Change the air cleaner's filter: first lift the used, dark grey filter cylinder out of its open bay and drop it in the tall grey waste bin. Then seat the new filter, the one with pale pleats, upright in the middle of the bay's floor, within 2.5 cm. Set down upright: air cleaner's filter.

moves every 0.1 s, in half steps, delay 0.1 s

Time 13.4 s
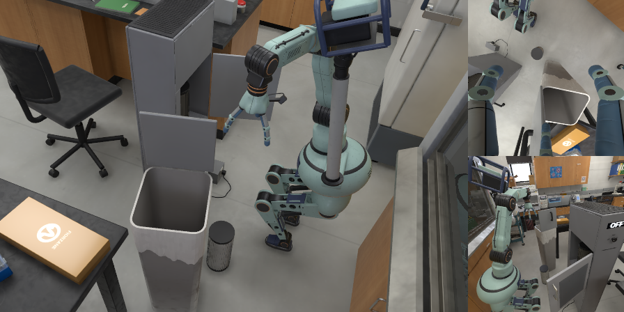C545 R534700480501600500464501407142t500418647i571541647m429541647e592650542

hold
R498504508498504501500
R497508523498508504500
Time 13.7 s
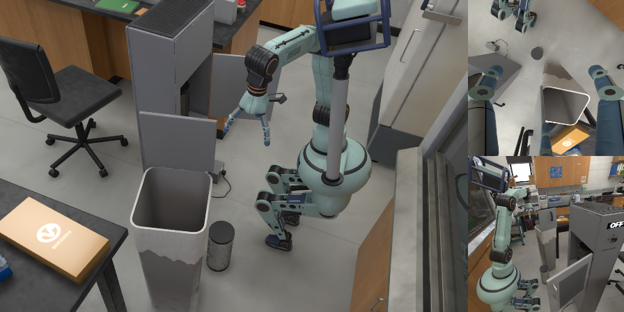C545 R534700480500600500464500407142t500418647i571541647m429541647e592650542

R494516550496518509500
R490530575495528515500
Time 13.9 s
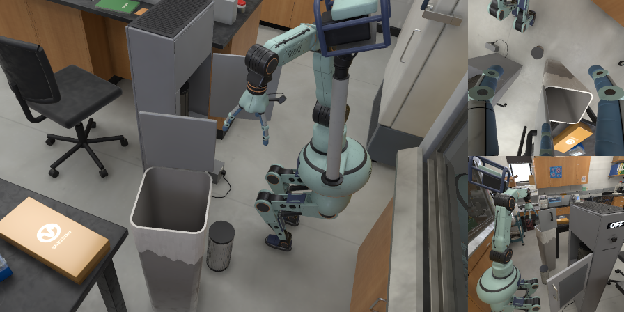C545 R533702483498600499460499409142t500418647i571541647m429541647e594649544

R483540595490536519500
R475548604491540524500
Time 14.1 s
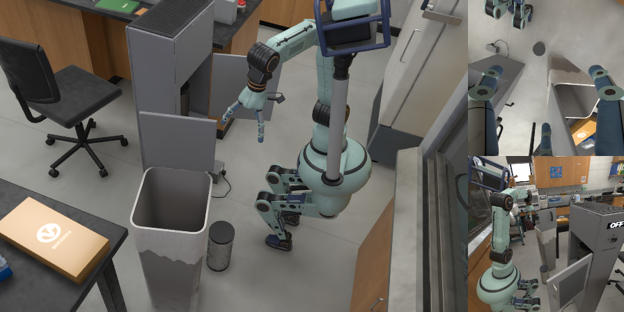C545 R532706492492600497449493414142t500418647i571541647m429541647e598647551

R471552606490542527500
R468554606488544528500
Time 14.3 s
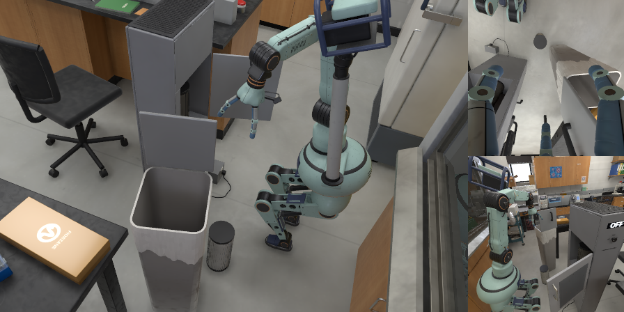C545 R528711504482598495437485424142t500418647i571541647m429541647e606645559

R467556607486544529500
R466558605487544530500
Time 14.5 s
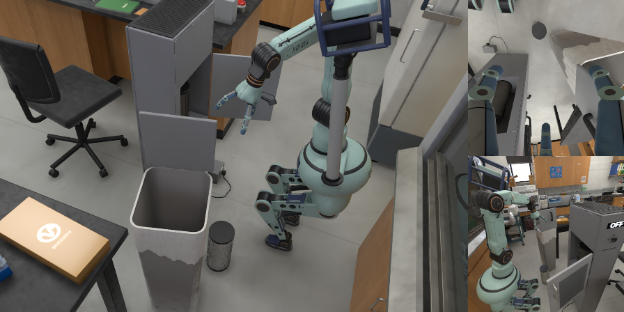C545 R525717516471596494428474436142t500418647i571541647m429541647e613644565

R465560603487544530500
R465558601485542530500
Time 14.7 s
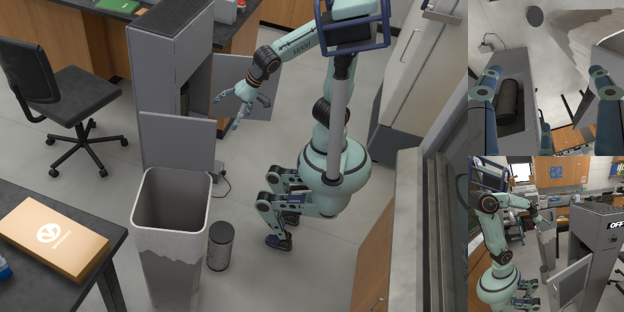C545 R521724527460591495422462451142t500418647i571541647m429541647e620644567

R468556597482540529500
R469554594482538529500
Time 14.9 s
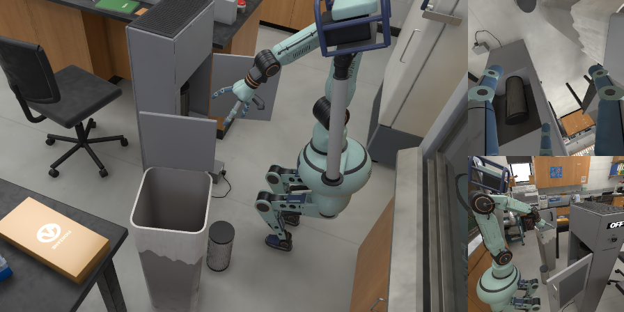C545 R517730538449586496420451466142t500418647i571541647m429541647e624643566

R468554590481536527500
R468552585480532525500
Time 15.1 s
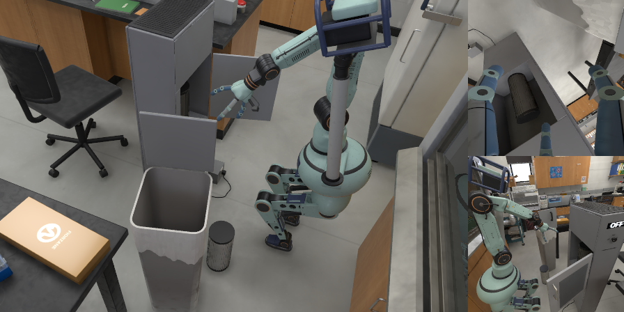C545 R513736548440580498422441481142t500418647i571541647m429541647e625643564

R471548581479528524500
R475542577478526522500
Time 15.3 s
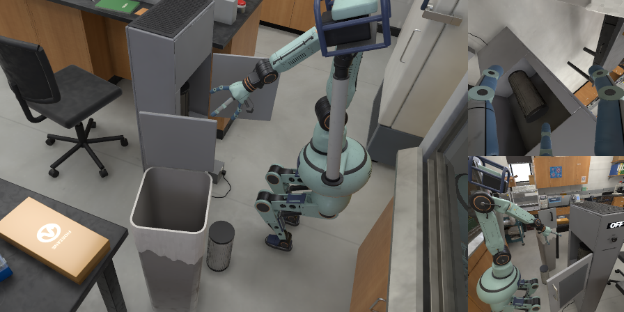C545 R510742557433574499426433495142t500418647i571541647m429541647e622643561

R476538578476524523500
R474540584473524522500
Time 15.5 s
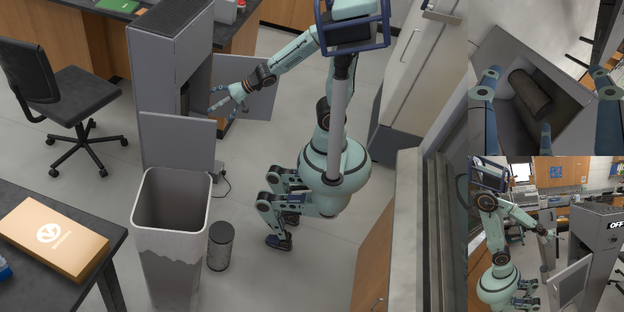C545 R507746565427568499432427509142t500418647i571541647m429541647e617643560

R470546589470526524500
R469550591466528524500
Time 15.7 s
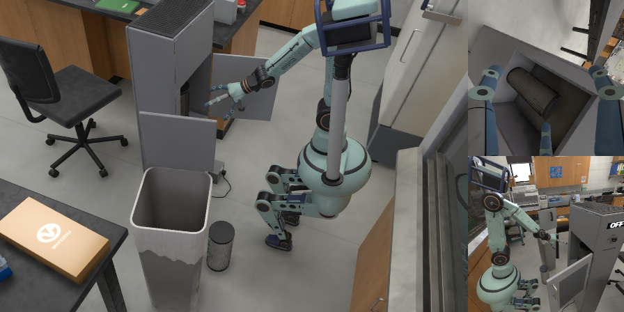C545 R504751574421562499440423523142t500418647i571541647m429541647e609644560

R465552596462528526500
R461550596459528526500
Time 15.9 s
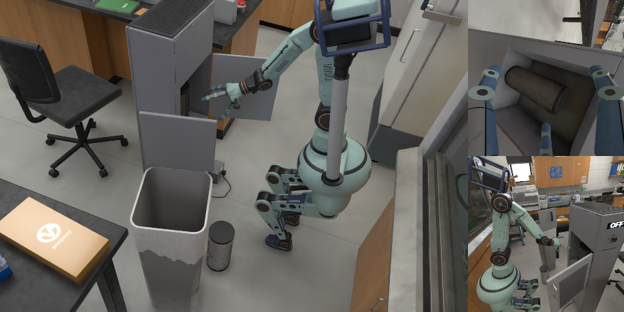C545 R501756584416554499450423539142t500418647i571541647m429541647e598648564

R458548591456526528500
R457544582456522528500
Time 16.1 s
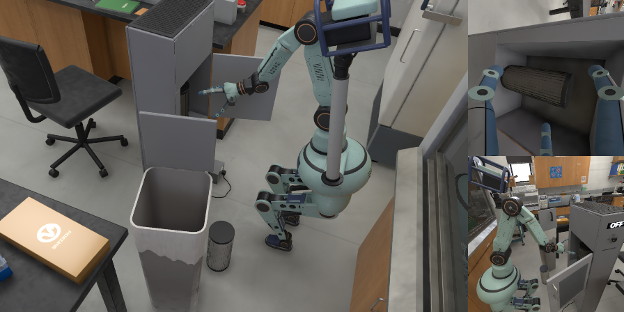C545 R496761594411545500463426556142t500418647i571541647m429541647e587653571

R456536569457520525500
R455530554458518524500
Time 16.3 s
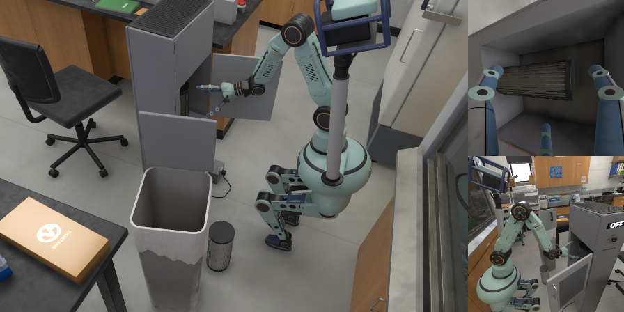C545 R492765603407536500475434571142t500418647i571541647m429541647e578661580

R460520535467512519500
R470514520476508514500
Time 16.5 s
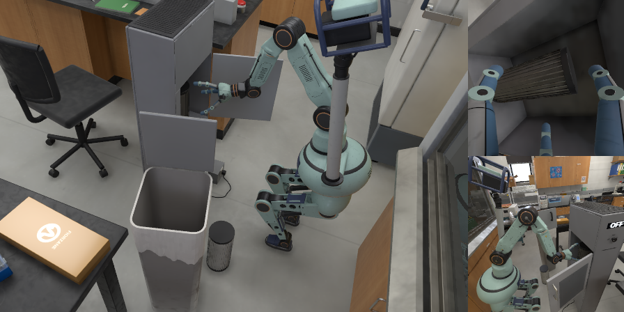C545 R487768608404528501485444581142t500418647i571541647m429541647e572667586

R483508510484506509500
R491504505
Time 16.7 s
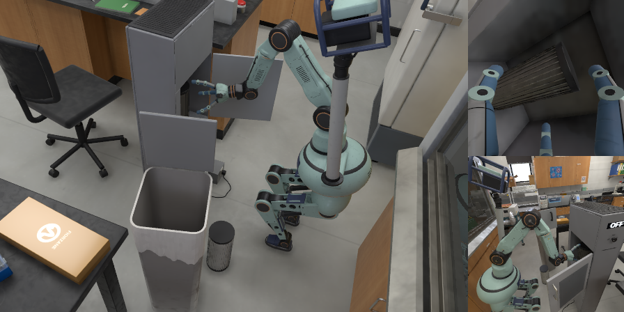C545 R484769610403524501489450586142t500418647i571541647m429541647e568672588

hold
R498500501501500502500
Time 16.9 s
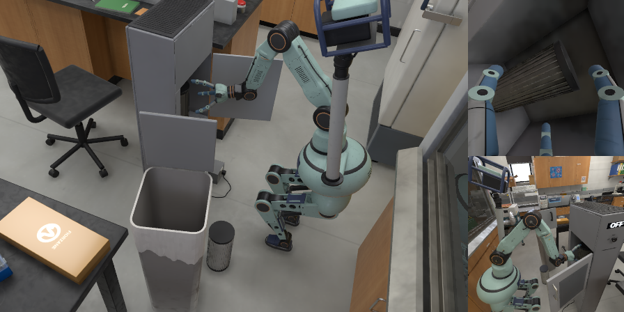C545 R483769610403523502490451587142t500418647i571541647m429541647e567673589

hold
hold
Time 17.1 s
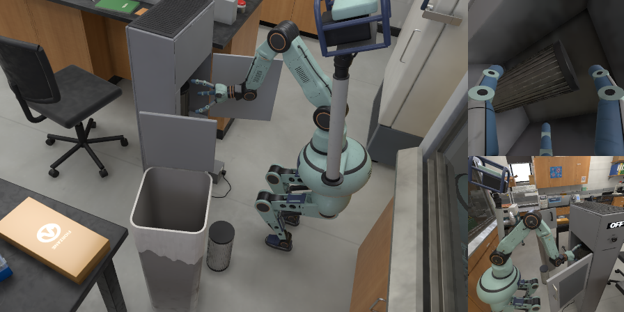C545 R483769610403522502490451587142t500418647i571541647m429541647e567673589

hold
Rt500498499i502501499m498501499
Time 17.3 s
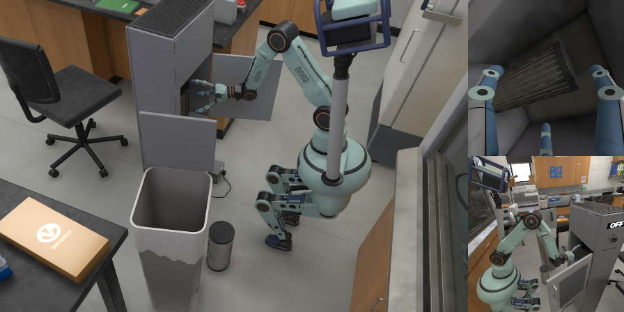C545 R483769610403522502490451587142t500418647i571541647m429541647e567673589

Rt500490495i509505495m491505495
Rt500481488i517510489m483510489
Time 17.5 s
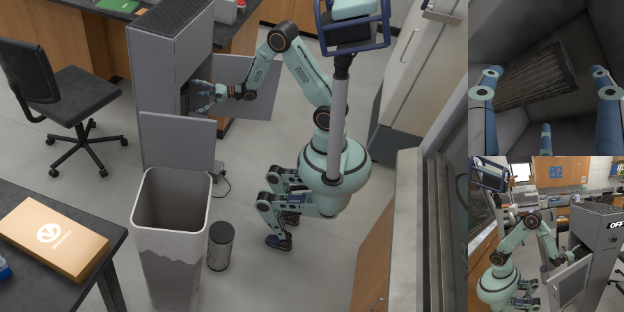C545 R483769610403522502490451587142t500417646i572541646m428541646e567673589

Rt500478483i521512484m479512484
Rt500483485i517510486m483510486
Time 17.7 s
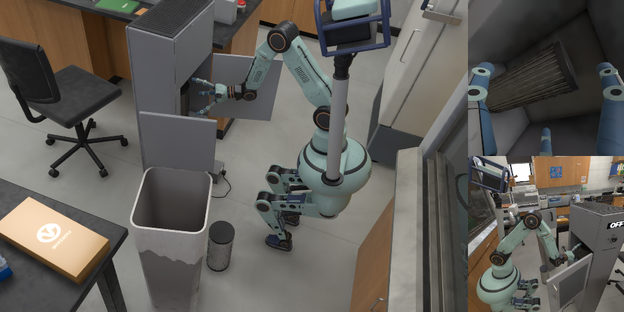C545 R483769610403522502490451587142t500404638i582548640m418548640e567673589

hold
Rt500497497
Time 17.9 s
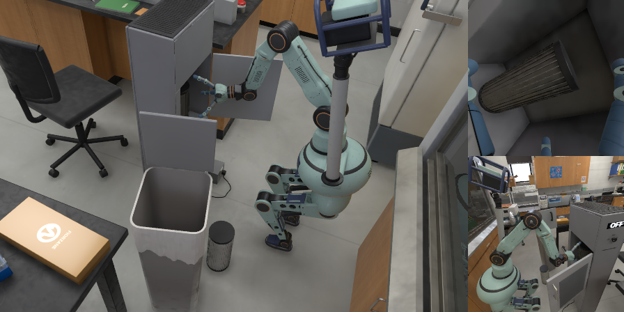C545 R483769610403522502490451587142t500393628i593554631m407554631e567673589

hold
Ri499500500m501500500
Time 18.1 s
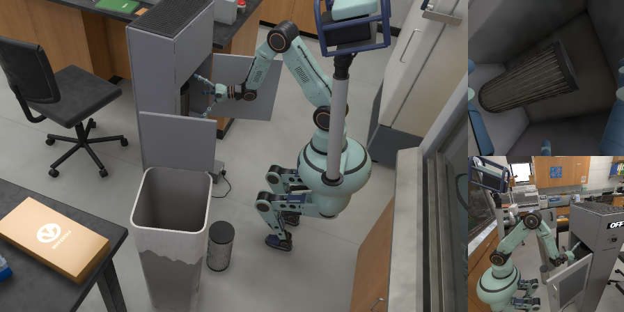C545 R483769610403522502490451587142t500392627i595555629m405555629e567673589

R491500501
R474500503497500499500t500502502i499499501m501499501
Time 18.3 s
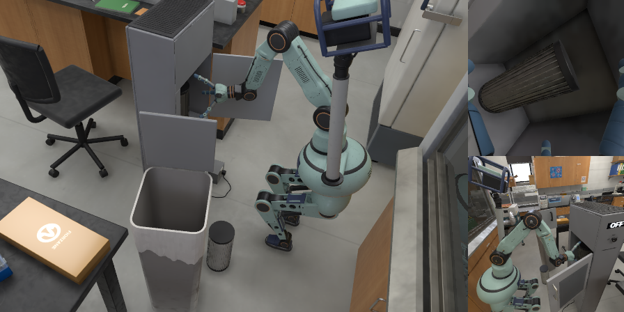C545 R483769610403522502490451587142t500392627i595555629m405555629e567673589

R447500505t500503503i498499502m502499502
R423498507t500507505i493496506m507496506
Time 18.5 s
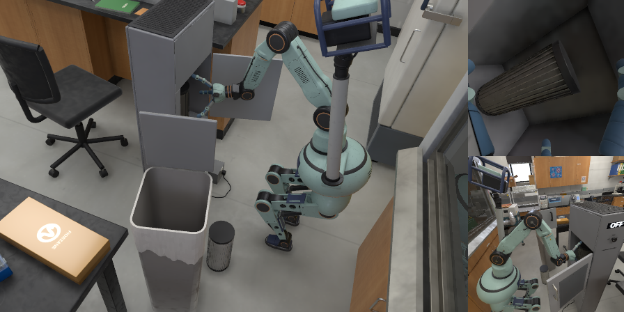C545 R479769611403523502490452587142t500393628i594554630m406554630e566674589

R417498508t500503502i496498504m504498504
R427498505t500510506i486492510m514492510
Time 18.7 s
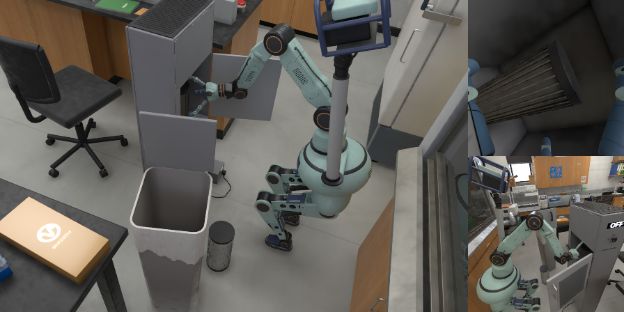C545 R470768612403522501490452587142t500397631i590552633m410552633e564676588

R444498502t500502502i499499501m501499501
R461500500t500509505i489494506m511494506
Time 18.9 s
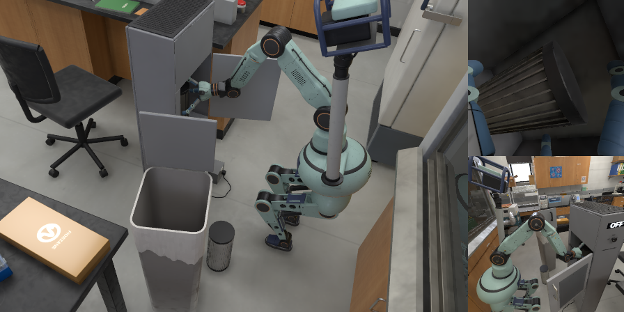C545 R462768612403523501490452587142t500401634i584549638m416549638e561679588

R478500501t500496498i506503495m494503495
R491500501
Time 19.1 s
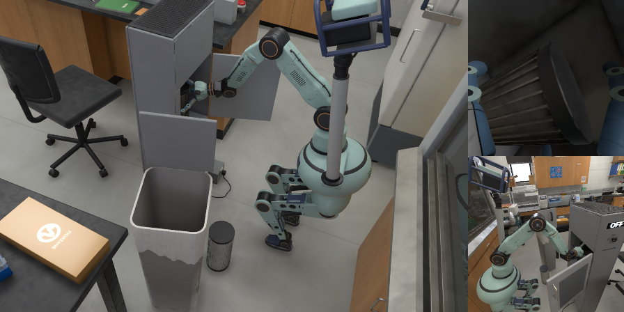C545 R458768612403523501490452587142t500404636i582548639m418547639e559681588

hold
Rt500499500i503501497m497501497
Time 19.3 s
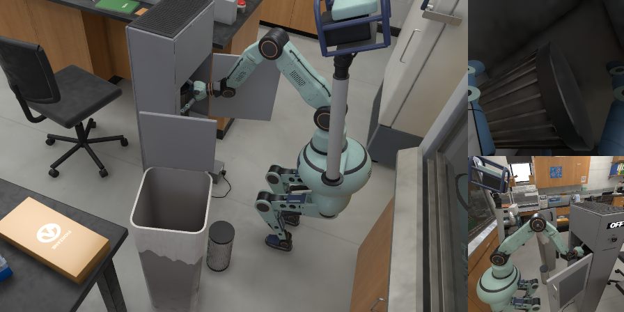C545 R458768612403523502490452587142t500399633i588551635m412551635e559681587

Rt500512509i491495506m509495506
hold
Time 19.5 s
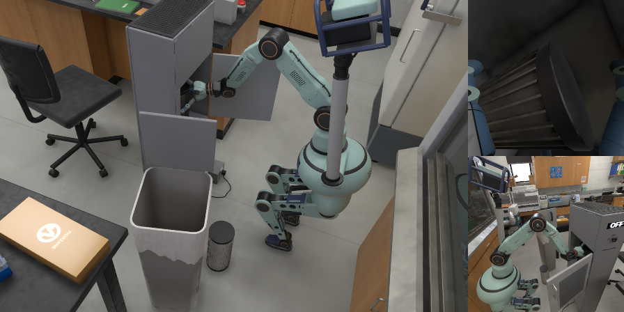C545 R458768612403523502490452587142t500398633i589551634m411551634e559681587

Rt500512508i491495507m509495507
Rt500511507i490494508m510494508
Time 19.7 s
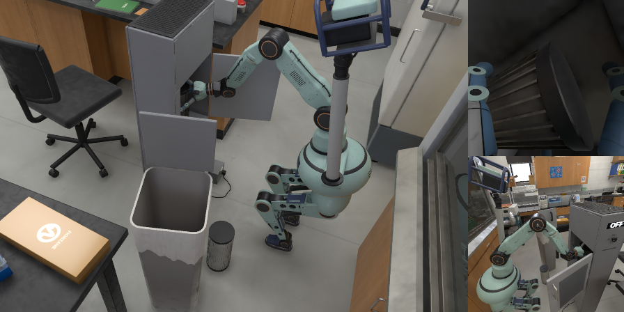C545 R458768612403523502490452587142t500408641i582547639m418547639e559681587

Ri490495507m510495507
Rt500508503i489494505m511494505
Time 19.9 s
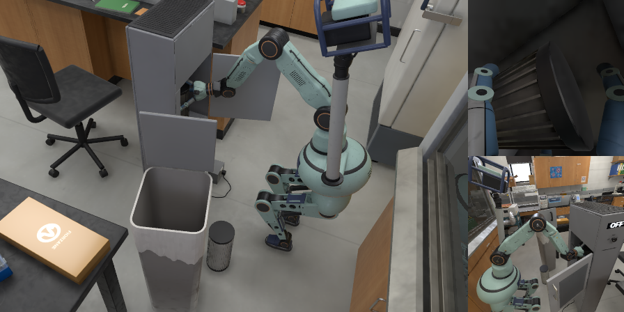C545 R458768612403523502490452587142t500414645i577544643m423544643e559681587

Rt500495496i488493502m512493502
Rt500493496i490494501m507496501
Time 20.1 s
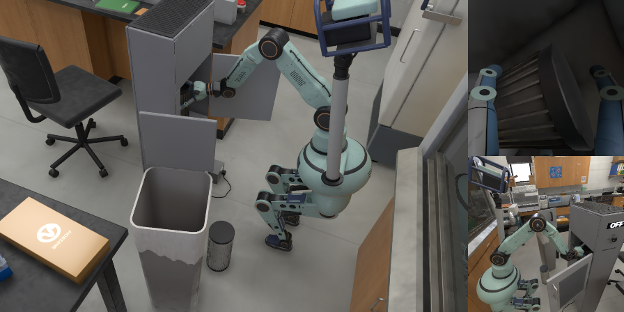C545 R458768612403523502490452587142t500417646i569540646m429541646e559681587

Ri490494500m497501500
Ri490494500
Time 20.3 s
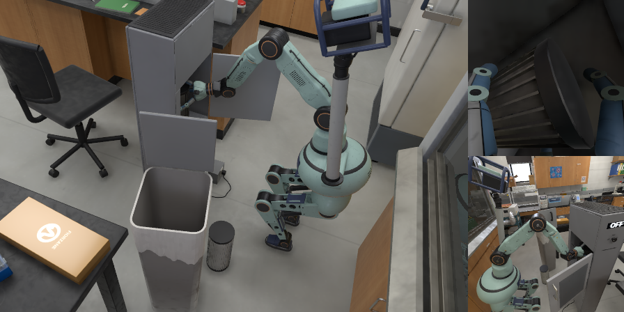C545 R458768612403523502490452587142t500411642i562536647m433539646e559681587

Ri490494500
Rt500516506i494497501m512493503
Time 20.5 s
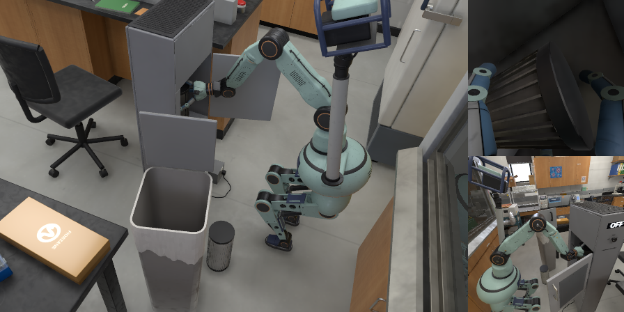C545 R458768612403523502490452587142t500410642i556532647m428542646e559681587

Rt500528509i483490502m528484506
Rt500518503i498499500m502499501
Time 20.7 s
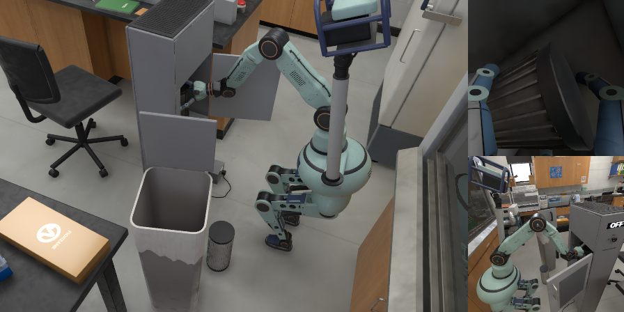C545 R458768612403523502490452587133t500416645i552530647m431540647e559681587

Rt500513504i491495499m512490504
Rt500522505i478486496m529478506
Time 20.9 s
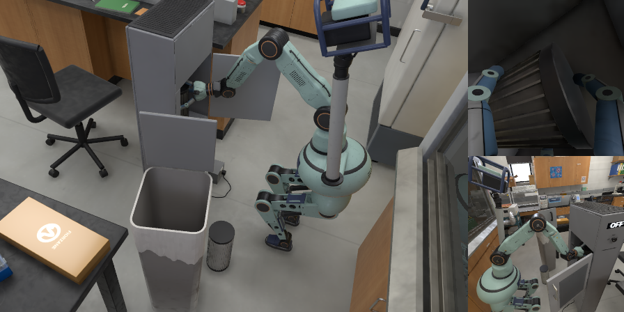C545 R458769612403523502490452587130t500421646i549529648m430544646e559681587

Rt500530505i466480492m545468504
Rt500532505i468483493m544470504
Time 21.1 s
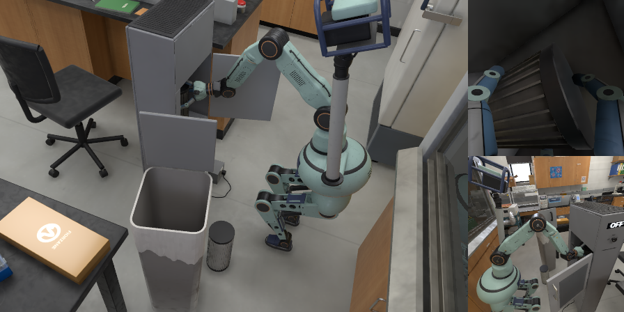C545 R458768612403523502490452587127t500420646i547527647m432542647e559681587

Rm543470503
Ri468485493
